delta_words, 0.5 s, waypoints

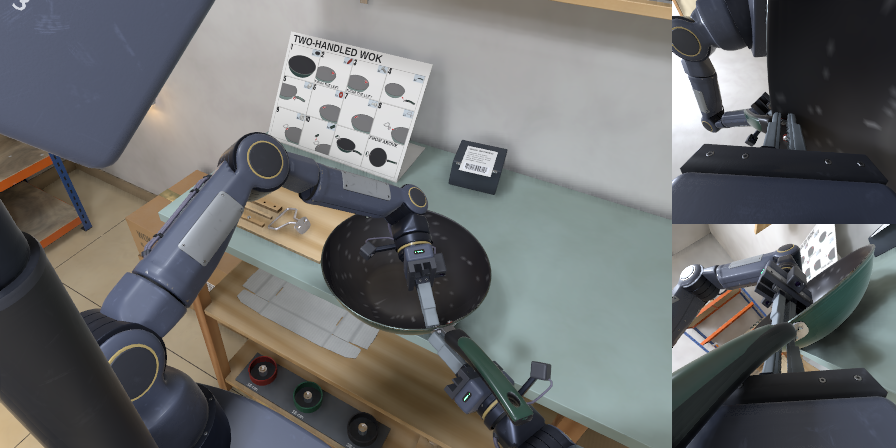R 176 678 457, -53 -2 85, 71 54 46, 7. L 165 664 487, 14 37 -92, 12 91 39, 8. Base. Camera 746, 0 67 74, 100 0 0

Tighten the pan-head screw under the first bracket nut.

R up 1 near 1 tipaway 0 open 15 L left 1 down 1 tipaway 0 open 5 B500500500
